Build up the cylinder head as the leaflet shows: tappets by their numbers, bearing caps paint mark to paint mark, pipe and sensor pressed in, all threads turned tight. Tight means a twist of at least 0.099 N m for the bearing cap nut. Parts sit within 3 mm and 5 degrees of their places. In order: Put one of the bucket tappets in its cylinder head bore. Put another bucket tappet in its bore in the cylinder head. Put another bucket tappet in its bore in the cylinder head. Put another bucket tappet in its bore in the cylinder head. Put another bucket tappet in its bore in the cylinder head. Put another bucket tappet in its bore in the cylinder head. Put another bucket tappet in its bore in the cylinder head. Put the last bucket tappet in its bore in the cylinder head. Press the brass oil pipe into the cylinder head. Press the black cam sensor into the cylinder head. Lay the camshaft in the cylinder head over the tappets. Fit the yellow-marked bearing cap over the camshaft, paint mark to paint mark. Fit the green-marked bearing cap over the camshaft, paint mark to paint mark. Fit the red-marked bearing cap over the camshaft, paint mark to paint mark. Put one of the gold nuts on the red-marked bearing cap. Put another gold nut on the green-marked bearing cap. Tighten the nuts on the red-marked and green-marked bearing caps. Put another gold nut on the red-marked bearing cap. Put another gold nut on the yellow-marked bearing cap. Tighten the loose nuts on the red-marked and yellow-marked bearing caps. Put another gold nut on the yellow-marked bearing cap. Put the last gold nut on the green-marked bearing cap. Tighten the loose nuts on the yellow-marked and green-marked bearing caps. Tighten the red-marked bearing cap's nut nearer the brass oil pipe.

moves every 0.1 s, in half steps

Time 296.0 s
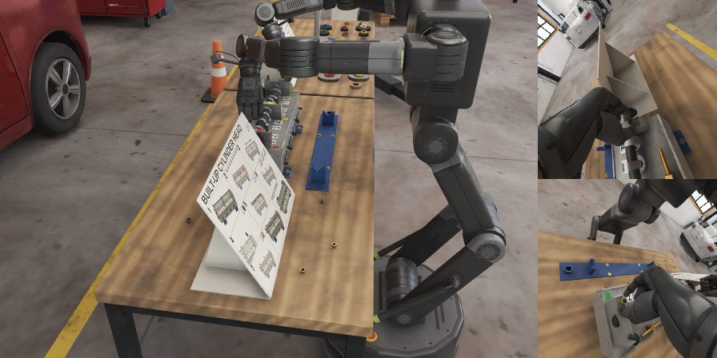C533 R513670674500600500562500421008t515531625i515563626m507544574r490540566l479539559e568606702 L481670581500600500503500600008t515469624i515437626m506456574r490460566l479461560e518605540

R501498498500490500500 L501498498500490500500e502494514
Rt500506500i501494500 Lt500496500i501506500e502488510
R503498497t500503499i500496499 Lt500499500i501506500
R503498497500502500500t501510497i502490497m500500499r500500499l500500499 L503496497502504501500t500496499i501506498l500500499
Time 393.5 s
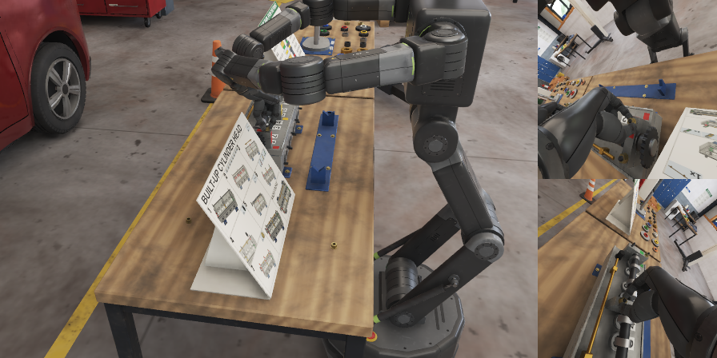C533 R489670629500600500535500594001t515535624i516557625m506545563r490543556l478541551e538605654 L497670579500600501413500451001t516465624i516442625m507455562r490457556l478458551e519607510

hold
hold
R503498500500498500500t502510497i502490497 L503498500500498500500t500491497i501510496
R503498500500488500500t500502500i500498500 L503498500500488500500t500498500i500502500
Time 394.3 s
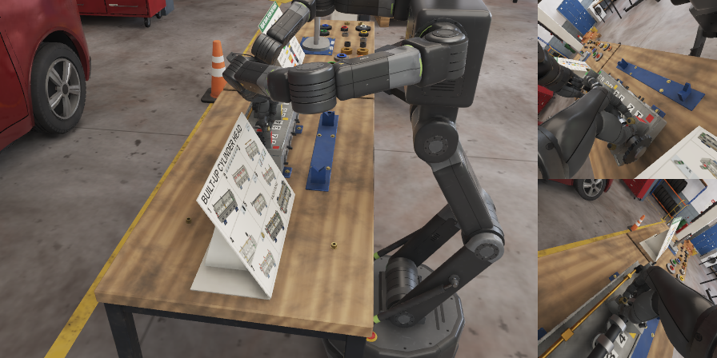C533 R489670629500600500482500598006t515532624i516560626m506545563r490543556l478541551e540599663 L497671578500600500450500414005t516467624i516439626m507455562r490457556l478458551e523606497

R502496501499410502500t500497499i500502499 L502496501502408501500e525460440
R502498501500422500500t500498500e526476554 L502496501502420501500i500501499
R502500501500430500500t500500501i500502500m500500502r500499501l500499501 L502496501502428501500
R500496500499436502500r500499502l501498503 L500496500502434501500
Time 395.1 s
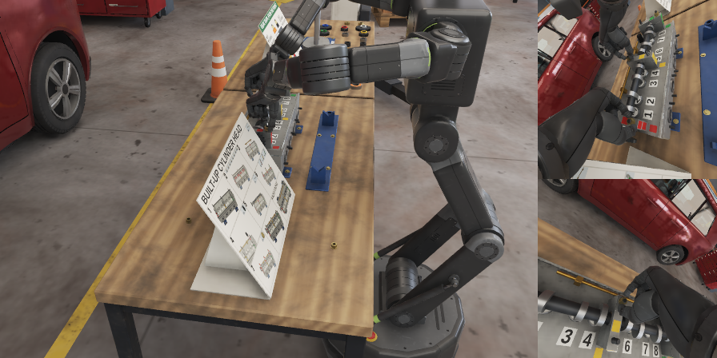C533 R488670629500600500406500535008t515531625i516563625m507543569r490541562l478539556e551593684 L497671578500600499549499413006t517468624i516438625m507455563r490457557l478458551e528593487

R503498500500426500500r500499503e535490543 L498498499500424500500t499501500m500500504r500503504l500501502
R502500501500424500500m500500502r500500502l501500502 L498498499500422500500i499499500m500501504r500502506l501502505
R502496501497424500500m500501502r500500501e526480526 L502496501500424503500t499501500m500503505
R503498503498426499500l500500501 L502496501499424502500m500501504r500499503l500500503
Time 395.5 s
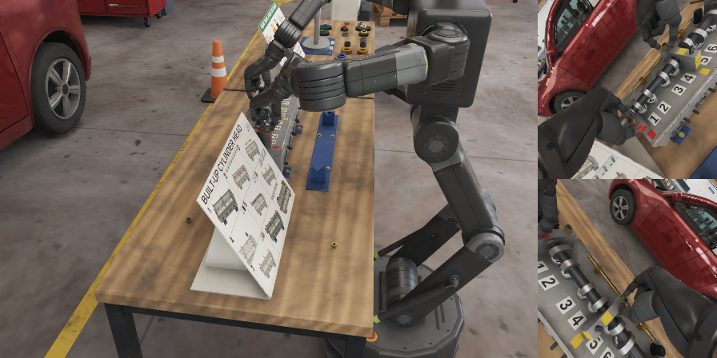C533 R489670629500600500404501473007t515531625i516563625m507543573r490540566l479539559e558590691 L496670578500600500591500458007t516469624i515437625m507458569r490460563l479461556e526602489

R502496501500432500500l500500501e506470499 L502498501500430500500m500501504r500500502l500500502
R499498502499442502500m500501501 L500498500500440500500r500500502
R498496499499448502500e504518508 L503500497497446500500m499500502r500500502l500500502
R500498497500450500500e508558519 L504498498497448500500m499499502
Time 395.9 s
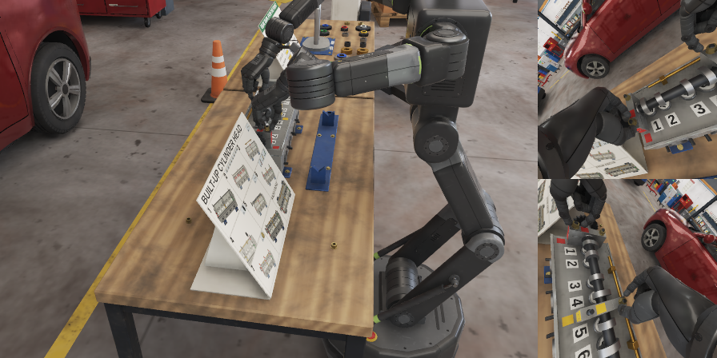C533 R488670629500600500424500436008t515531625i516563625m507544574r490540566l478540559e559588692 L496670578500600500600500501007t515469624i515437625m506458572r490460565l478460559e522605499

R503498500500444500500 L504498501500444500500r500500501l501500501
R503498500500436500500e504594508 L502498501500438500500
R501496498499430502500e493598492 L503498500498432499500m500499501
R503500500500420500500 L503500500498422499500m500499501e485494573
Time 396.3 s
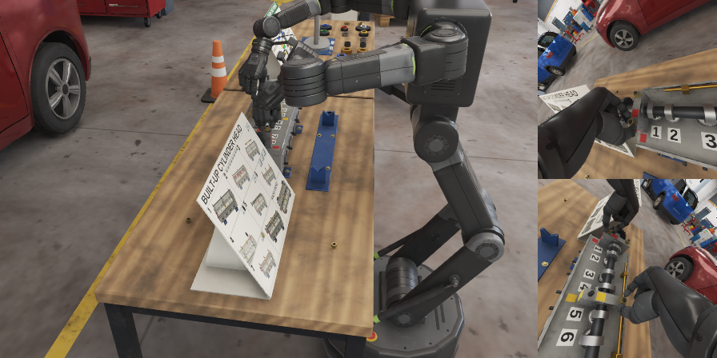C533 R488670629500600500462500407008t515531625i516563625m507544574r490540566l478540559e560606694 L497670578501600500588499547007t515469624i515437625m506457574r490460566l479460559e519609510

R503500497502406501500 L504500498498408499500e485462586
R503498497502398501500 L501498498500398500500e489442586
R503498497500394500500 L501496498499394502500e496450582
R503496497500402500500 L501496498500404500500e501464565
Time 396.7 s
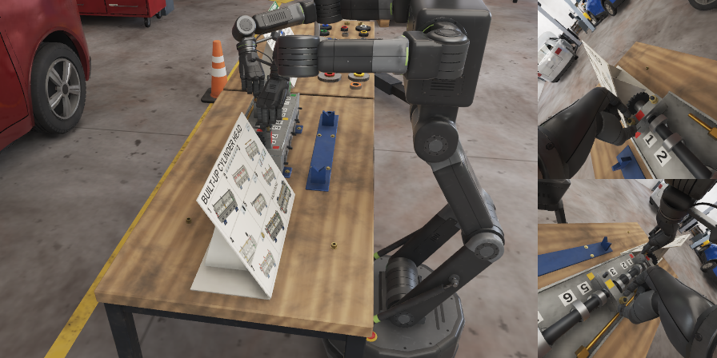C533 R489670629500600499535499406008t515531625i516563625m507544574r490540566l478540559e549612680 L497671578500600500533500594007t515469624i515437625m506456574r490460566l479460559e517600528

R504496495502420501500 L503496497500422500500e502474548
R503496497503448500500 L503496497500450500500e503480528
L501496498500478500500
L503498500
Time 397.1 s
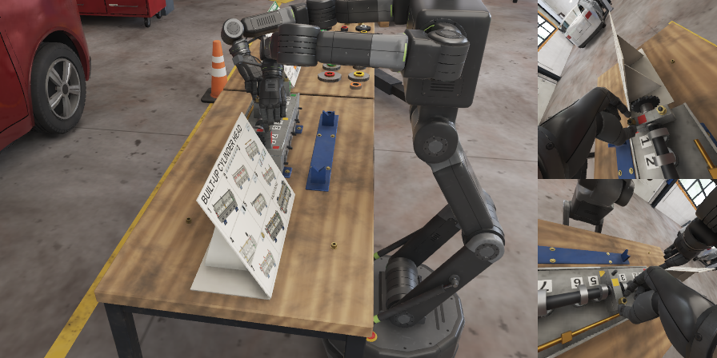C533 R489670629501600499562499421008t515531625i516563625m507544574r490540566l478540559e543612667 L497670578500600500503500600007t515469624i515437625m506456574r490460566l479460559e517596534

R504496501502500501500
R503498500
Rt499501500i499501500
R501498498502492501500t500506500i500496501 L501500498500498500500t500496500i501504500
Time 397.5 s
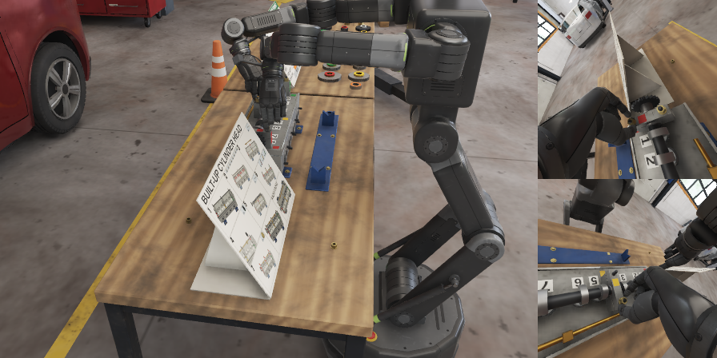C533 R489670629500600500562499422008t515531625i515564625m507544574r490540566l478540559e543611667 L497670578500600500503500600007t515469624i515437625m506456574r490460566l479460559e517596534

R504498498502480501500t500506500 L503498497500496500500
R504498498500480500500t500506500i501494500 L503498497500496500500t500496500i500504500
Rt500500499i501492499 Lt500501500i500504500
R503498497500500500500t500503499i500496499 L501498498500502500500i500504500
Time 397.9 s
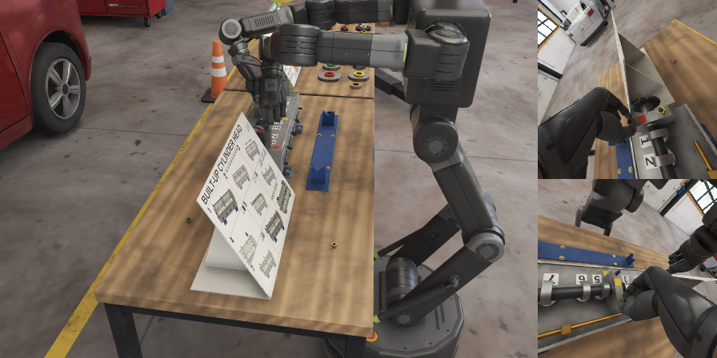C533 R489670629500600500570499428003t515533625i516559626m507544574r490540566l478540559e541611663 L497670578500600500501500600004t515468625i516441626m506456574r490460566l479460559e517596534

R503498497500506500500t500510497i501491497m500500499r500500499l500500499 L503498500500506500500t500499500i500501500
R503498500500532500500t501518495i502486495m500500497r500500497l500500497 L503498500500532500500t501491498i501505498m500500499r500500499
R500498500502572501500t502521493i503483493l501500497 L501498498500572500500t501485496i502512495m500500497r500500497l500500497e501472480
R502498501502600501500m500500497r500500497 L501498498500598500500t501482494i503516493
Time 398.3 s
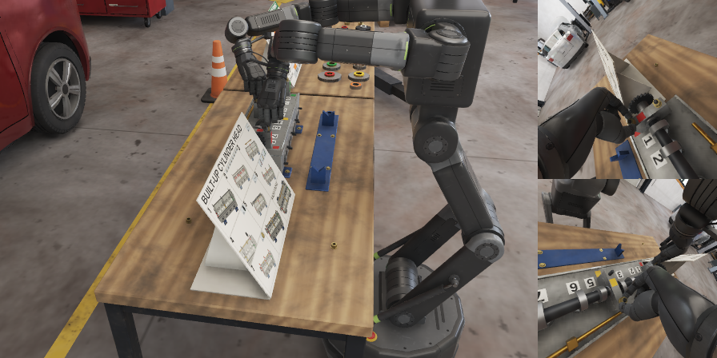C533 R488670629500600501540501409000t515536625i516558626m507544571r490540563l479540557e545612672 L497670578500600500536500593001t515466624i516443625m506456572r490460564l479460558e517594532

R503498500499608502500m500500497r500500497l501501498 L501498498500604500500m500500497r500500497
R501498498497606500500i503482493m500500497r500500497l500500498e562494589 L501498498502602501500m500500497r500500497l501500498e506464445
R501496498499598502500m500500497r500500497l500500498 L501496498502596501500m500500497l501499498
R500496500499592502500t503519493m500500497r500500497l500500498e538460551 L501496498500588500500m500500497r500500497l500499498
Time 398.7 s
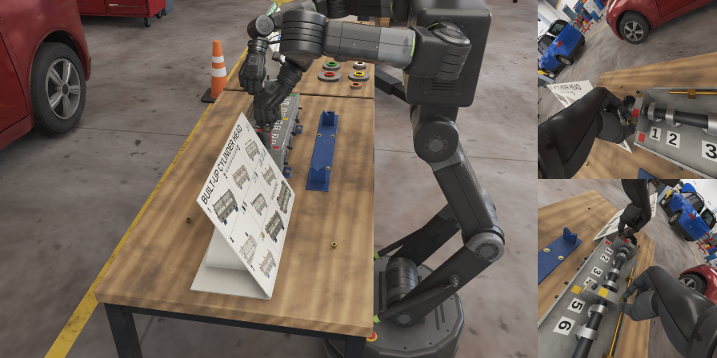C533 R489670629500600501467501406000t514536625i516558626m507544568r490540560l479540554e557610691 L497671578500600500590500544001t515465624i517443625m506456569r490460561l479460555e518586521

R500498500499578502500 L501498498500574500500
R501498498499568502500i503483493m500500497r500501498l500501498 L501498498500566500500t503484494m500500497r500499497l500500498e510486449
R501498498500564500500 L500496497500562500500
R503498500498564499500t503519493m500500497r499501498e506486505 L500498497502562501500i502516494m500500497r500499498l500499498
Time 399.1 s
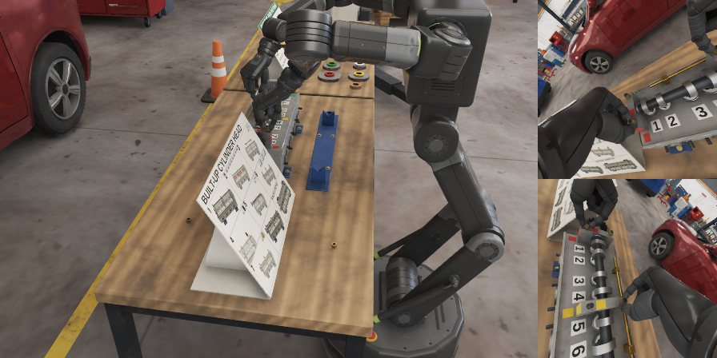C533 R489671629500600501425501434000t514536625i516558626m507544564r491541558l478541552e561601696 L496671578500600499600500496001t515465624i517443625m506456566r490459558l479459553e520583510

R503498500500566500500 L501496498503562500500
R503498500500566500500m500501499r500501499l500501499 L500496500501562498500m500499498r499499499l500499499e517508444
R501498498500572500500 L500498500500570500500
R501498498500584500500 L501498498502582501500
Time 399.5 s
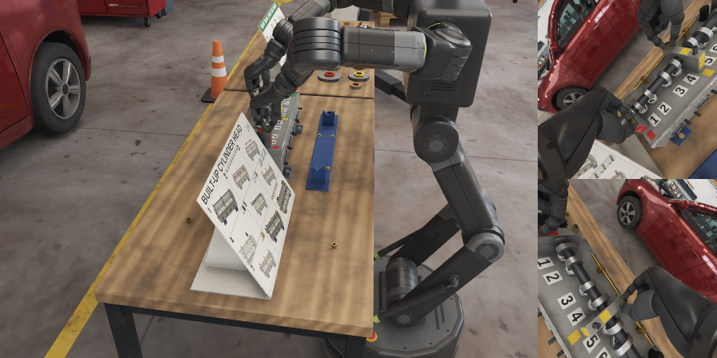C533 R489671629501600500402501480001t514536624i516558626m507545563r490542556l478542551e561602696 L496671578500600499585500448001t516465624i516443625m506455563r490458557l478458552e524584498

R500496500499582502500t504518493r499502499 L503498500502578501500m500500499r500499499l500500499
R500496500500558503500 L501496498500552500500
R502496501502534501500 L501496498500532500500
R502496501501524498500 L502498501500524500500
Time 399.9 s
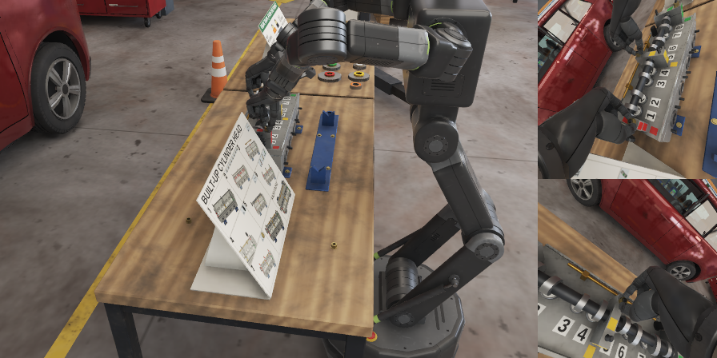C533 R489671630499600500402499518001t515535624i516558625m507545563r490543556l478542551e557605691 L496671578499600500561500420001t516465624i516442625m506455563r490457556l478458551e526579495

R503496500501522498500 L503498500501522498500
R503496500500522500500e487498484 L503498500501522498500
R503498500500522500500 L503498500500520500500
R503496500500524500500 L506498499500520500500t500484495e501460540
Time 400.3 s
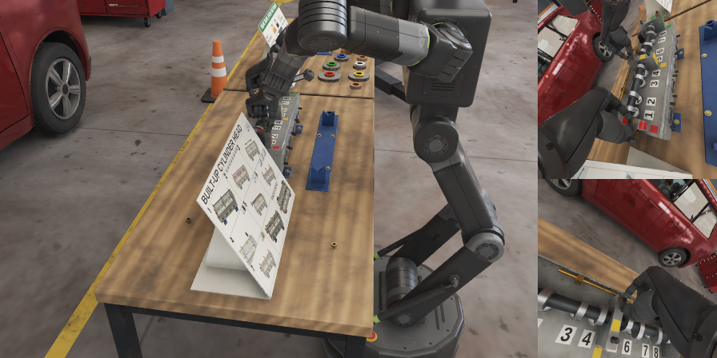C533 R489671630500600500406500534001t515536624i516558625m507545563r490543556l478542551e554605688 L496671578500600500547500412001t516465624i516442625m506455563r490457556l478458551e527573499

R503496500500522500500 L503498500500522500500e501472531
R503498500500522500500 L500496500499522502500e498500506
R501498498501530498500 L502498501499528502500e495556455
R501498498501538498500 L503498500500536500500
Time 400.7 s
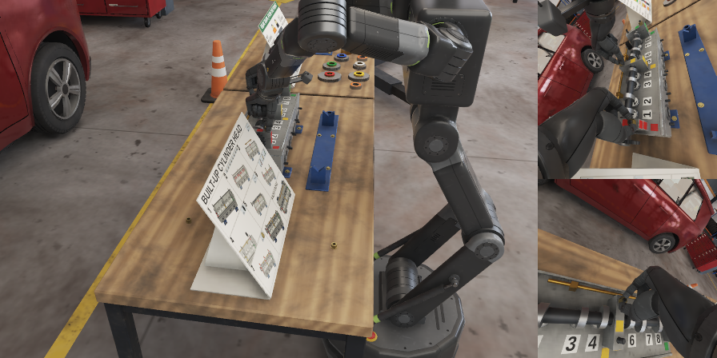C533 R489671630500600500415500552001t515536624i516558625m507545563r490543556l478542551e551606684 L496671579500600499530500404002t515466624i516443625m506455563r490457556l478458551e526574499

R501498498500542500500 L503498497501542498500t501482494
R503496500500544500500 L501498498500546500500
R502496501500548500500e477504461 L501498498500548500500
R502498501500564500500 L503498500500562500500
